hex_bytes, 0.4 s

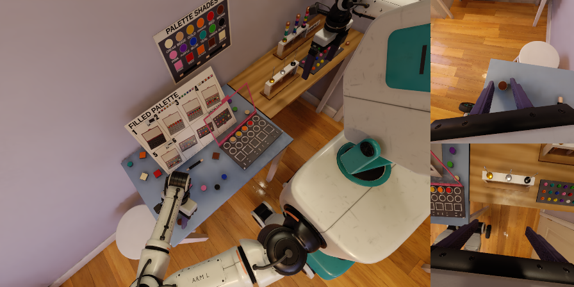R 325 625 610, 0 100 0, 79 0 61, 128. L -261 829 54, -24 88 -41, -85 1 53, 44. Base. Camera 857, -12 90 43, 99 13 0

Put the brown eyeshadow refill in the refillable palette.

8008008008008008000007FF80382F7F68007F9A82800800800
